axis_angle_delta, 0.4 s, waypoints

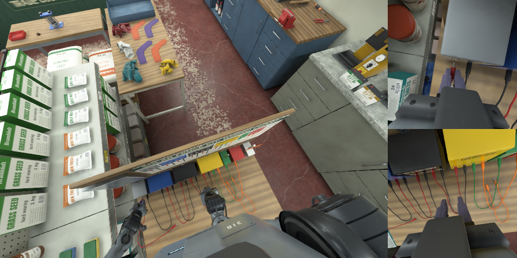R 126 -69 217, 19 0 -98, 0 -100 0, 26. L 189 359 65, 39 0 -92, 0 -100 0, 11. Base. Camera 213 -19 1060, 34 -12 -93, -33 -94 0

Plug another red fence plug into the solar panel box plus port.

right position: 0.0 0.0 0.0
left position: 0.5 0.0 -0.1; rotation: 0.04 -1.00 -0.02 1.1; gripper: 0.0
base: 0.0 0.0 0.0
